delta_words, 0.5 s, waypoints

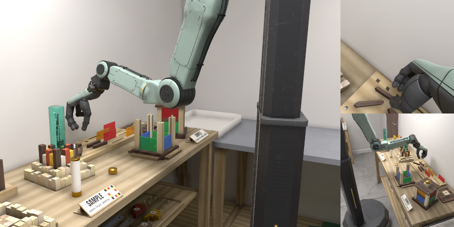R -362 367 1416, -2 100 0, -92 -2 38, 23, tips 19 35 148, 31 77 150, 8 77 150, -13 48 80. Base. Camera 467, 0 21 98, 100 -1 0

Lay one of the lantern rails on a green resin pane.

R left 30 down 59 near 7 ccw 1 tipright 1 open 1t500500500i500500500m500500500r500500500 B500500500
